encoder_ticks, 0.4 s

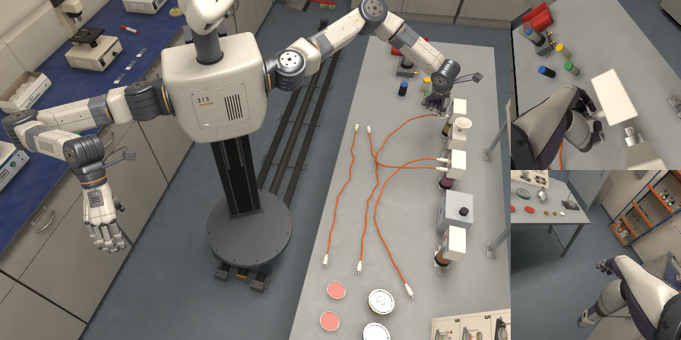R joints 107 88 -89 136 -104 78 -131, 421 -327 1116, 0 0 -100, 100 0 0, 96, tips 15 -12 123, 21 106 124, 4 106 125, -13 107 122, -28 104 102. L joints 74 119 -108 79 -91 59 -58, 111 796 894, 44 -3 -90, 82 -39 42, 9, tips 17 -30 106, 18 -64 107, 6 -43 72, -10 -40 64, -21 -39 58. Torso joints 727. Base. Camera 973 8 1928, -62 5 -78, 20 98 -10
3270,3053,1041,3593,870,2935,556,96,15,-12,123,21,106,124,4,106,125,-13,107,122,-28,104,102,2887,3404,820,2941,1012,2715,1389,9,17,-30,106,18,-64,107,6,-43,72,-10,-40,64,-21,-39,58,727,0,0,2048

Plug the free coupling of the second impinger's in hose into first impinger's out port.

3270,3053,1041,3593,870,2934,556,96,15,-12,123,21,106,124,4,106,125,-13,107,122,-28,104,102,2887,3389,826,2928,1041,2797,1492,1,18,-34,107,18,-57,108,6,-43,74,-10,-40,66,-21,-39,59,727,0,0,2048
